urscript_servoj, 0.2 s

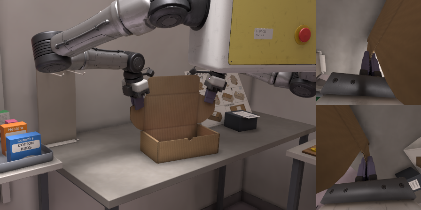R joints 39 33 -49 102 56 -89 -29, 505 -154 192, 9 24 -97, 98 -20 4, 2. L joints 58 46 -82 112 62 -70 0, 467 166 192, 14 -21 -97, -91 -41 -4, 2. Torso joints 470. Base. Camera -763 542 496, 91 -34 -23, -34 -94 4
servoj([0.6728, 0.5843, -0.8536, 1.7849, 0.9760, -1.5494, -0.5125]) # right
rq_move(250) # right
servoj([1.0189, 0.8074, -1.4255, 1.9512, 1.0840, -1.2154, -0.0022]) # left
rq_move(250) # left
set_torso([0.470])
set_base([0.000, 0.000, 0.0000])

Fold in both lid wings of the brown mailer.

servoj([0.5932, 0.5560, -0.8082, 1.8810, 0.8128, -1.5873, -0.0617]) # right
rq_move(254) # right
servoj([0.9506, 0.7806, -1.3745, 2.0231, 0.9230, -1.3110, 0.5018]) # left
rq_move(252) # left
